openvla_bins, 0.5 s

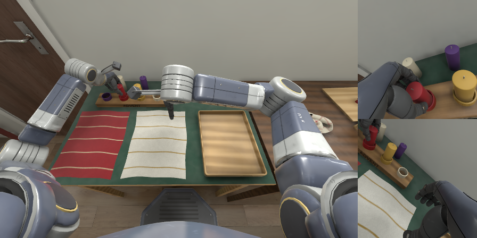R -31 -43 513, 0 57 82, -10 -82 57, 66, tips 15 6 125, 22 88 126, 4 87 125, -12 88 122, -27 90 109. L -296 -147 675, 20 51 84, 28 79 -54, 29, tips 15 -24 124, 21 -68 126, 4 -67 126, -12 -60 122, -28 -62 109. Base. Head 0 55. Camera 557, 0 -57 -82

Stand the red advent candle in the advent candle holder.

128 128 128 128 128 128 176 128 128 128 128 128 128 128 128 128 128 128 128 128 128 128 128 128 128 128 128 128 113 127 146 131 128 114 130 128 116 130 128 119 128 128 118 128 128 128 128 128 128
